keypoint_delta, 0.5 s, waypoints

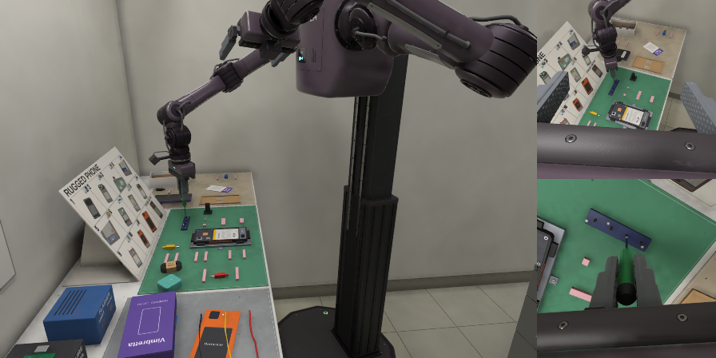R -295 458 1108, 0 100 0, -62 0 79, 14. L -40 5 793, -42 45 79, 90 13 41, 110. Base. Camera 562, 0 34 94, 100 0 0

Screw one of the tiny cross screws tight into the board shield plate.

R500504500491501510508501488 L500500500500500500500500500 B500500500
